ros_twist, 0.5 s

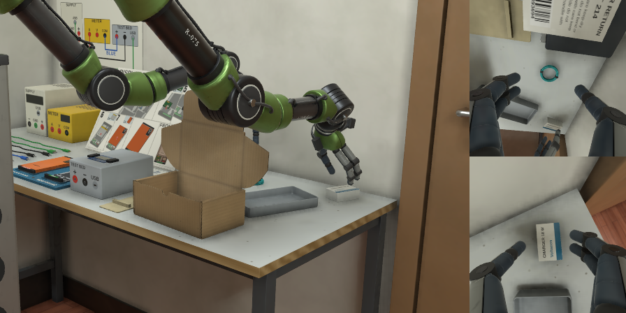R 810 -186 68, 45 -12 -89, -26 -97 0, 68, tips 0 -43 145, 12 42 146, -12 42 146. L 735 89 114, 2 -15 -99, 99 12 0, 85, tips 0 51 146, 12 -50 147, -12 -50 147. Base. Camera -547 -1088 494, 71 67 -24, 69 -72 3

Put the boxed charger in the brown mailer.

right_twist: {linear: {x: 0.001, y: 0.000, z: -0.068}, angular: {x: -0.01, y: -0.01, z: -0.02}}
right_gripper: {position: 0.068}
right_thumb: {thumb_x: 0.000, thumb_y: 0.000, thumb_z: 0.000}
right_index: {index_x: 0.000, index_y: 0.000, index_z: 0.000}
right_middle: {middle_x: 0.000, middle_y: 0.000, middle_z: 0.000}
left_twist: {linear: {x: 0.000, y: 0.000, z: 0.000}, angular: {x: 0.00, y: 0.00, z: 0.00}}
left_gripper: {position: 0.085}
left_thumb: {thumb_x: 0.000, thumb_y: 0.000, thumb_z: 0.000}
left_index: {index_x: 0.000, index_y: 0.000, index_z: 0.000}
left_middle: {middle_x: 0.000, middle_y: 0.000, middle_z: 0.000}
cmd_vel: {linear: {x: 0.000, y: 0.000}, angular: {z: 0.000}}
